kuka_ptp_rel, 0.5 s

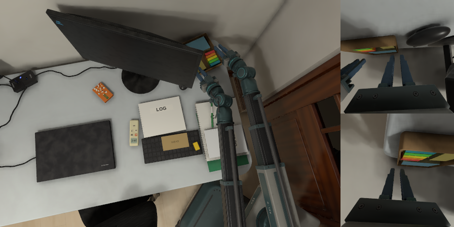R joints 47 146 121 30 -31 -33, 687 -769 805, 77 -45 -45, 51 86 1, 15. L joints -54 196 215 -39 -35 44, 708 -599 807, 77 -46 -45, 51 86 0, 15. Torso joints 426. Camera 582 -138 1828, 11 -19 -98, -83 -55 1

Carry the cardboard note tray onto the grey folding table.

R: PTP_REL {A1 2.40, A2 -39.8, A3 -39.3, A4 10.27, A5 2.55, A6 -9.95}
R: GRIP(29.4)
L: PTP_REL {A1 -2.56, A2 -37.0, A3 -37.4, A4 -9.98, A5 1.56, A6 9.41}
L: GRIP(28.8)
